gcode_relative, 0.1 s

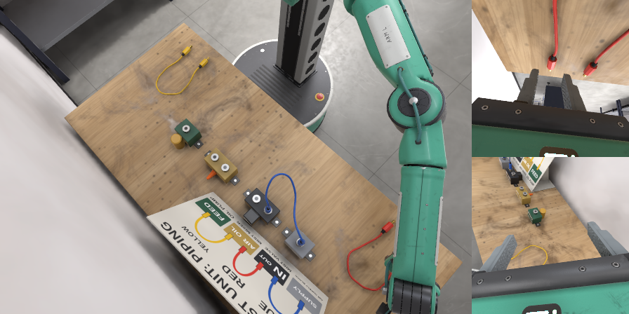R 479 -97 1181, 53 70 -48, 84 -37 39, 110. L 450 834 926, -54 4 -84, -8 -100 0, 36. Base. Camera 734 588 1797, -18 -28 -94, -72 69 -7

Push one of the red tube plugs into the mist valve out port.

T2 G91 G1 X-2.5 Y0.1 Z-3.6
